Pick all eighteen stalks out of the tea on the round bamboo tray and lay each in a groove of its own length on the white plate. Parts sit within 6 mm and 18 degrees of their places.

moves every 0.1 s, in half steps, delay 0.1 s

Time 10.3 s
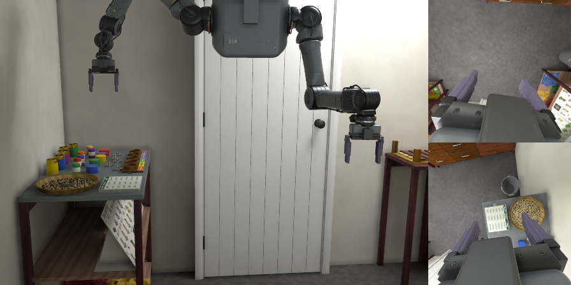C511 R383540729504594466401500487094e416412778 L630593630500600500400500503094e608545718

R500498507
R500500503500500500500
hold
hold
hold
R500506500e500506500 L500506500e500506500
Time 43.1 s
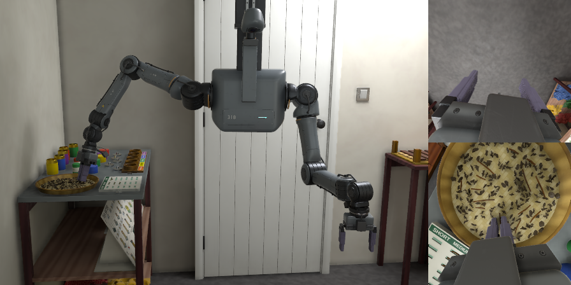C511 R348646747479594473421500562009e403518784 L630674630500600500400500503094e608626718

hold
R500502500
hold
hold
hold
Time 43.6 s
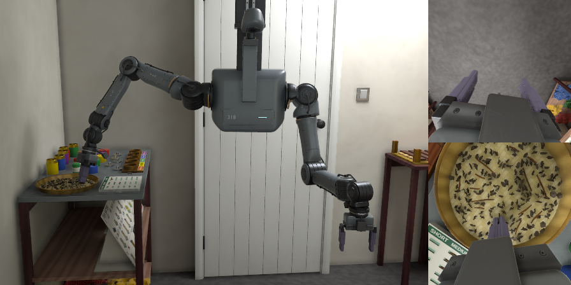C511 R348647747479594473421500562002e403519784 L630674630500600500400500503094e608626718

R501498502
R504484502500496500500
R511470502500488500500
R528466507500476500500
R549470513500464500500
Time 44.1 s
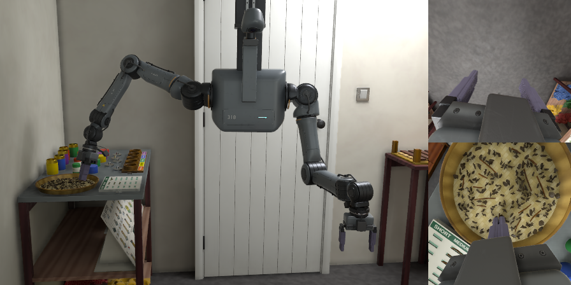C511 R349643748480594472419500558002e405516785 L630674630500600500400500503094e608626718

R570478521500456500500
R586486526499454498500
R592494527499454498500
R590502528500454500500
R582510524500454500500
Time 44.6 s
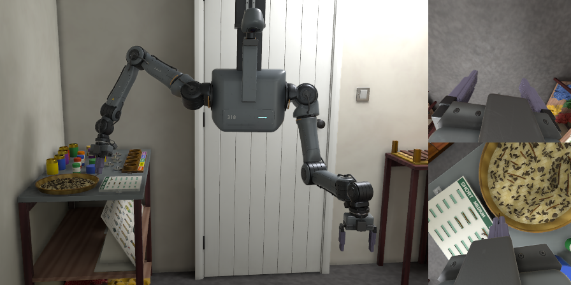C511 R369638754492594467402500522002e411506787 L630674630500600500400500503094e608626718

R567516520499456498500
R548524515499464498500
R532528509500476500500
R516518505500488500500
R504506502
